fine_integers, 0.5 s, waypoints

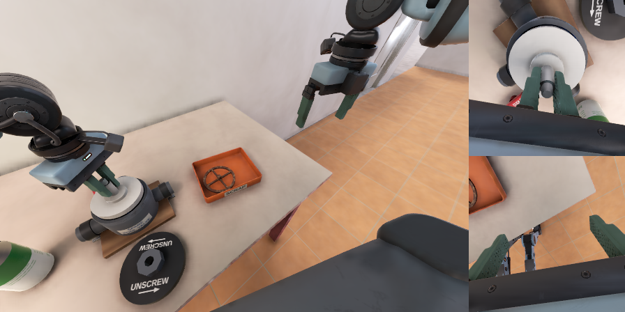R 468 -337 250, 0 0 -100, 0 -100 0, 110. L 497 192 148, 0 0 -100, -89 45 0, 17. Base. Camera 213 -25 463, 66 -22 -72, -31 -95 0
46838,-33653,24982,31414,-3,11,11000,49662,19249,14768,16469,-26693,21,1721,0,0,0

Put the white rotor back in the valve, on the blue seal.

46861,-33651,24993,31412,-7,10,11000,49646,19219,12214,16469,-26700,24,1,0,1,0
